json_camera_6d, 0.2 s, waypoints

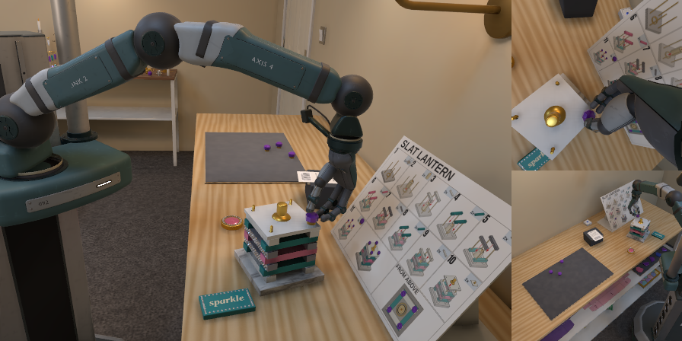R 124 80 813, -56 83 3, 66 43 61, 21, tips 15 29 125, 21 65 126, 4 65 125. Base. Camera 545, 5 -92 -39
{"arm": {"position": [0.124, 0.080, 0.813], "rotation": [-0.495, -0.362, 0.790, 0.663, 0.430, 0.613], "gripper": 0.021, "thumb": [0.015, 0.029, 0.125], "index": [0.021, 0.065, 0.126], "middle": [0.004, 0.065, 0.125]}, "base": [0.000, 0.000, 0.000]}

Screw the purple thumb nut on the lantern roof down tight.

{"arm": {"position": [0.122, 0.079, 0.815], "rotation": [-0.702, -0.309, 0.641, 0.537, 0.360, 0.763], "gripper": 0.021, "thumb": [0.015, 0.029, 0.125], "index": [0.021, 0.065, 0.126], "middle": [0.004, 0.065, 0.125]}, "base": [0.000, 0.000, 0.000]}
